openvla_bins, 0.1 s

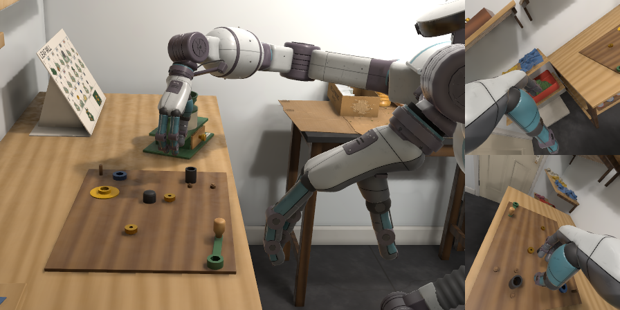R -146 -29 1521, -5 93 37, -34 33 -88, 38, tips 22 29 153, 33 87 155, 9 88 154. L 126 114 747, -5 93 37, 100 3 5, 119, tips 21 13 152, 30 -130 154, 6 -130 154. Base. Camera 665, 5 -93 -37

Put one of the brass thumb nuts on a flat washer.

127 143 115 129 115 123 83 128 128 128 128 128 128 128 128 128 128 128 128 128 128 128 255 128 128 128 128 128 128 128 128 128 128 128 128
